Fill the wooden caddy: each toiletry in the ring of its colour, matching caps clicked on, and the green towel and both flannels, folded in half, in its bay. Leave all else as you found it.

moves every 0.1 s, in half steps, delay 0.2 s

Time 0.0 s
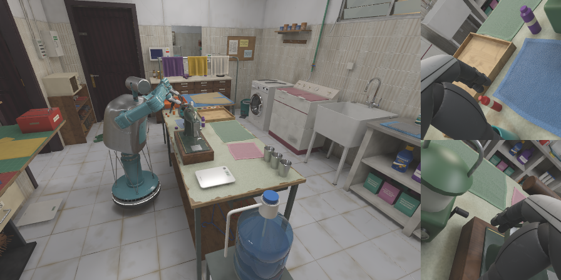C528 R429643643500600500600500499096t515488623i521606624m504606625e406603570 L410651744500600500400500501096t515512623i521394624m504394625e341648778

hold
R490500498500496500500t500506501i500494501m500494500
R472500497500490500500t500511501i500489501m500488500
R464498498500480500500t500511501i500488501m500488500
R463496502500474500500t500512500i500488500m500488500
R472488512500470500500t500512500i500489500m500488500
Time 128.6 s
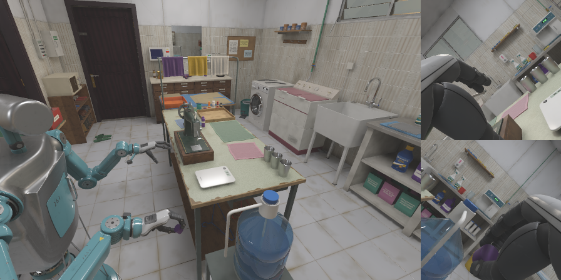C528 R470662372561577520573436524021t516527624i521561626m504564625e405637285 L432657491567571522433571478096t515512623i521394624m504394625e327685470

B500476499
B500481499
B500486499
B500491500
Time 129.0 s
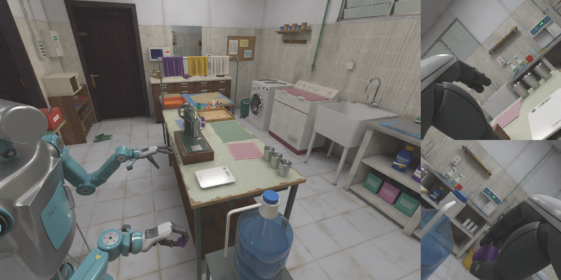C528 R474662360561577520573436523021t516527624i521561626m504564625e408637274 L436657479567571522433571479096t515512623i521394624m504394625e331685460

B500496500
B502496500
Rt500518495m500494498 B508491500
B515483500
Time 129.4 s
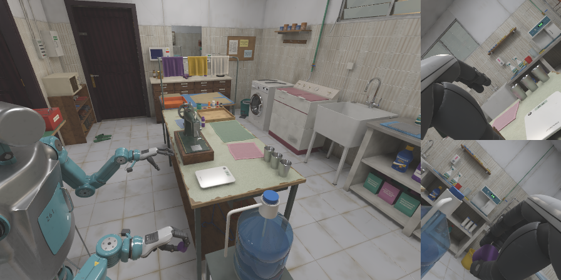C528 R475662358561577520573436523021t516527624i521561626m504564625e409637271 L437657477567571522433571479096t515512623i521394624m504394625e332685457

B521475500
B526468500
B531462500
B535458500
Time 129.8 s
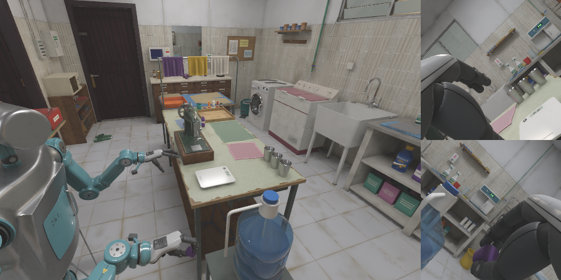C528 R484662352561577520573436523021t515527624i521561626m504564625e417637267 L446657471567571522433571479096t515512623i521394624m504394625e339685452

B538454501
B541451501
B542449500
B542449500
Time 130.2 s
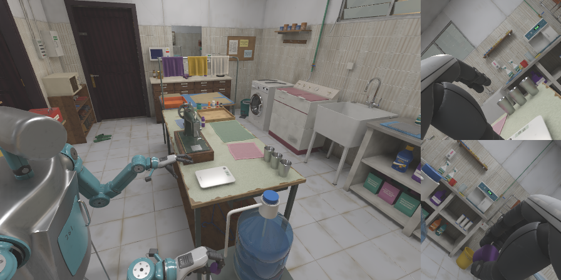C528 R508662337561577520573436523021t515527624i521561626m504564625e443637250 L470657456567571522433571479096t515512623i521394624m504394625e365685436

B542450500
B540452500
B538455500
B534459501
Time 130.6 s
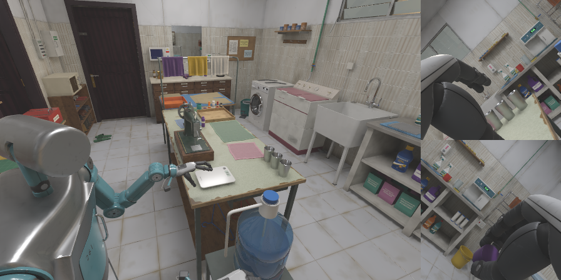C528 R530662323561577520573436523021t515527624i521561626m504564625e462637238 L492657442567571522433571479096t515512623i521394624m504394625e384685424

B530465501
B525471500
B519477500
B513484500
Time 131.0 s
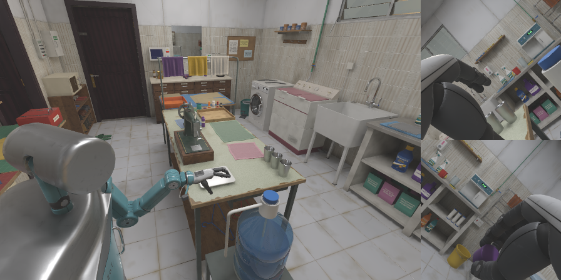C528 R550662311561577520573436523021t515527624i521561626m504564625e483637225 L512657430567571522433571479096t515512623i521394624m504394625e405685411

B507492500
hold
L498500502 B500499500
hold
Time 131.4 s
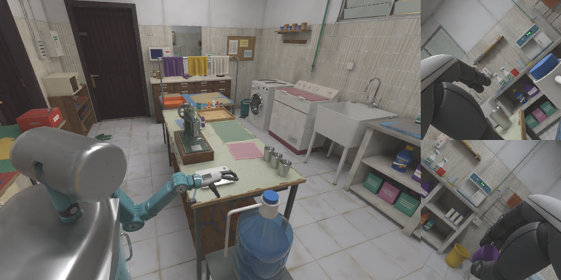C528 R557662307561577520573436523021t515527624i521561626m504564625e491637220 L518657426567571522433571479096t515512623i521394624m504394625e413685406

B502497500
B503496500
B504496500
B504496500
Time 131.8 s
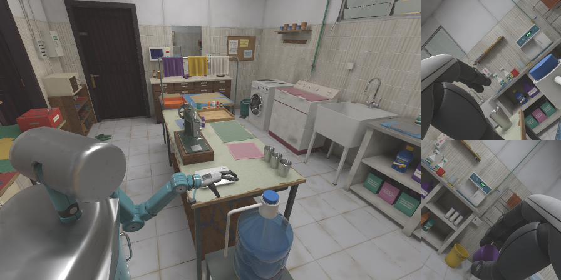C528 R557662306561577520573436524021t515527624i521561626m504564625e491637220 L518657425567571522433571479096t515512623i521394624m504394625e413685405

B505495500
B505494500
B505493500
B505493500
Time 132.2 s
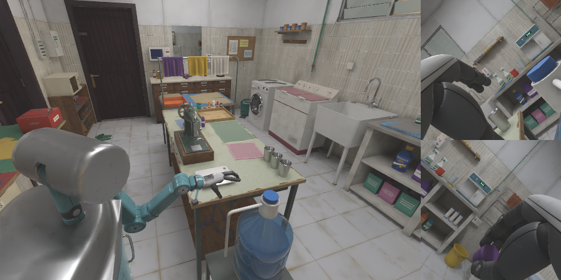C528 R559662305561577520573436524021t515527624i521561626m504564625e494637218 L521657424567571522433571478096t515512623i521394624m504394625e416685404

B506493500
B506493500
B506493500
B507492500
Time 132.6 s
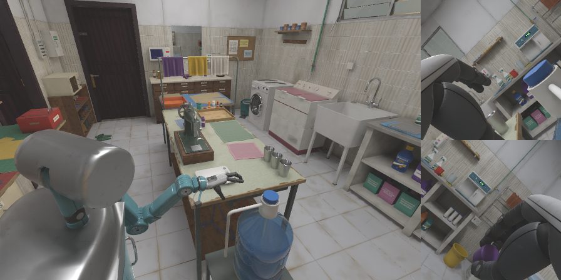C528 R563662303561577520573436523021t515527624i521561626m504564625e497637216 L524657422567571522433571479096t515512623i521394624m504394625e419685402

B507492500
B507492500
B507492500
B506492500
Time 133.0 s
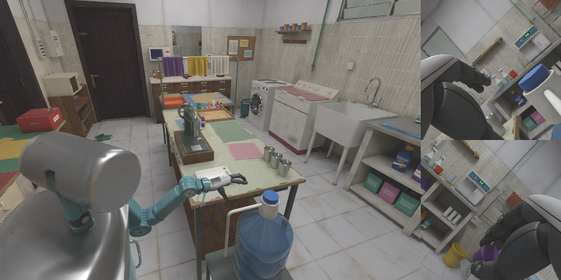C528 R567662300561577520573436523021t515527624i521561626m504564625e501637214 L528657419567571522433571479096t515512623i521394624m504394625e423685399

B506492500
B506493500
B506493500
B506493500
